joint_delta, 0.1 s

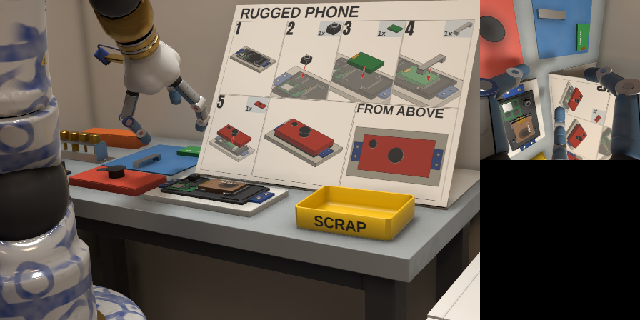R joints -47 -12 -40 131 -29 25 73, 480 4 104, 57 -2 -82, 58 -70 42, 83, tips 0 -54 147, 39 23 146, -42 24 147. Torso joints 404. Camera -543 -471 329, 91 33 -26, 32 -94 -6

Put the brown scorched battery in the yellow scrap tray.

R575453551551402507557482t500508500i492495492m511494491
